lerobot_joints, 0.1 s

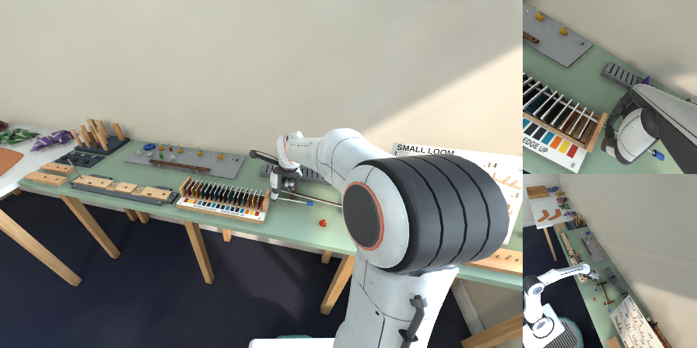R joints -7 10 109 -15 44 16, 614 100 52, -21 20 -96, 94 -24 -25, 0, tips 24 55 155, 27 75 157, 9 64 89, -14 61 79, -32 59 72. Torso joints 364. Camera 27 156 643, 78 -1 -62, -1 -100 0
{"j1.pos": -7.2, "j2.pos": 10.0, "j3.pos": 108.6, "j4.pos": -14.6, "j5.pos": 44.0, "j6.pos": 15.9, "grip.pos": 0, "thumb_x.pos": 24.4, "thumb_y.pos": 54.6, "thumb_z.pos": 155.0, "index_x.pos": 26.6, "index_y.pos": 75.3, "index_z.pos": 157.4, "middle_x.pos": 9.4, "middle_y.pos": 64.1, "middle_z.pos": 88.6, "ring_x.pos": -14.1, "ring_y.pos": 60.9, "ring_z.pos": 79.3, "little_x.pos": -31.7, "little_y.pos": 59.3, "little_z.pos": 72.0, "t1.pos": 364.4}

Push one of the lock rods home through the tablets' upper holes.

{"j1.pos": -7.2, "j2.pos": 10.0, "j3.pos": 108.6, "j4.pos": -14.7, "j5.pos": 44.0, "j6.pos": 15.9, "grip.pos": 0, "thumb_x.pos": 24.4, "thumb_y.pos": 51.5, "thumb_z.pos": 155.0, "index_x.pos": 26.5, "index_y.pos": 78.9, "index_z.pos": 157.4, "middle_x.pos": 9.3, "middle_y.pos": 64.1, "middle_z.pos": 88.6, "ring_x.pos": -14.2, "ring_y.pos": 61.2, "ring_z.pos": 79.1, "little_x.pos": -31.3, "little_y.pos": 59.3, "little_z.pos": 72.0, "t1.pos": 364.4}
